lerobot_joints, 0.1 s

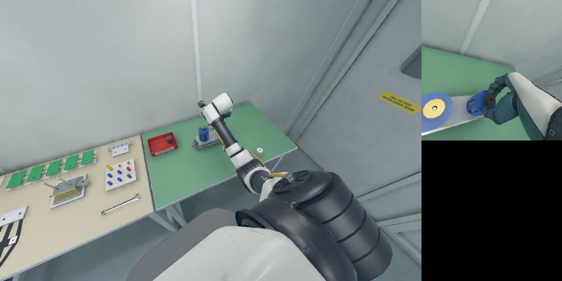R joints 23 21 90 -4 -87 40, 522 -434 147, -1 0 -100, 71 -70 -1, 29, tips 16 25 124, 24 68 124, 6 70 125, -10 42 58, -22 41 53. Torso joints 453. Base. Head -34 50. Camera 55 -48 701, 53 -36 -77, -56 -83 0
{"j1.pos": 23.5, "j2.pos": 21.3, "j3.pos": 90.3, "j4.pos": -4.1, "j5.pos": -86.5, "j6.pos": 40.0, "grip.pos": 30, "thumb_x.pos": 15.6, "thumb_y.pos": 24.8, "thumb_z.pos": 123.9, "index_x.pos": 23.7, "index_y.pos": 68.3, "index_z.pos": 124.3, "middle_x.pos": 6.0, "middle_y.pos": 69.7, "middle_z.pos": 125.0, "ring_x.pos": -9.8, "ring_y.pos": 41.7, "ring_z.pos": 57.7, "little_x.pos": -22.1, "little_y.pos": 41.1, "little_z.pos": 52.5, "t1.pos": 452.7, "forward.pos": 0.0, "left.pos": 0.0, "turn_left.pos": 0.0, "pan.pos": -34.2, "tilt.pos": 50.1}

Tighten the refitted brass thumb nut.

{"j1.pos": 19.0, "j2.pos": 31.4, "j3.pos": 95.0, "j4.pos": 20.7, "j5.pos": -78.3, "j6.pos": 17.8, "grip.pos": 32, "thumb_x.pos": 15.4, "thumb_y.pos": 24.7, "thumb_z.pos": 124.0, "index_x.pos": 23.7, "index_y.pos": 69.3, "index_z.pos": 125.3, "middle_x.pos": 5.3, "middle_y.pos": 69.0, "middle_z.pos": 124.8, "ring_x.pos": -9.8, "ring_y.pos": 38.7, "ring_z.pos": 61.7, "little_x.pos": -21.1, "little_y.pos": 39.1, "little_z.pos": 57.5, "t1.pos": 452.7, "forward.pos": 0.1, "left.pos": 0.0, "turn_left.pos": 0.0, "pan.pos": -34.2, "tilt.pos": 50.1}
